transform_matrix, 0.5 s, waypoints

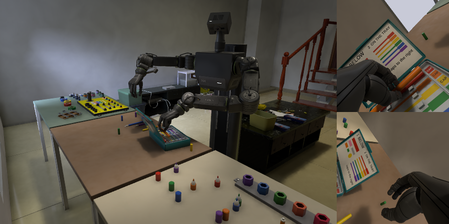R 577 -199 217, 0 0 -100, 98 18 0, 26, tips 13 20 105, 20 59 106, 5 58 105, -9 34 55, -18 33 50. L 583 3 68, 24 -12 -96, -88 39 -26, 7, tips 13 -30 104, 20 -50 105, 5 -49 105, -8 -36 47, -18 -35 43. Base. Camera 1369 747 517, -71 -64 -31, -67 74 0
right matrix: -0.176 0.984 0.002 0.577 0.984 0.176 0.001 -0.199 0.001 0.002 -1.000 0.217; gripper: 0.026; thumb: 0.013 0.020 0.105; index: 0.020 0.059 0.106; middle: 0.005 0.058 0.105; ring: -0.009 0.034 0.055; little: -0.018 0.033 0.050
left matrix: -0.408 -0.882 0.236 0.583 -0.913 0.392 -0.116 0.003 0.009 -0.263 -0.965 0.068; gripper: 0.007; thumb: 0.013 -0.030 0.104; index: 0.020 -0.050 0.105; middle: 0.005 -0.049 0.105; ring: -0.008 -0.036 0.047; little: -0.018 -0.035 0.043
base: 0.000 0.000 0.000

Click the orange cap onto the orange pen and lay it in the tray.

right matrix: -0.176 0.984 0.002 0.577 0.984 0.176 0.001 -0.199 0.000 0.002 -1.000 0.217; thumb: 0.014 0.020 0.105; middle: 0.005 0.059 0.105; ring: -0.009 0.034 0.054
left matrix: -0.408 -0.880 0.244 0.583 -0.913 0.395 -0.104 0.003 -0.005 -0.266 -0.964 0.046; gripper: 0.000; thumb: 0.013 -0.044 0.100; index: 0.019 -0.043 0.103; middle: 0.005 -0.042 0.102; little: -0.017 -0.034 0.044
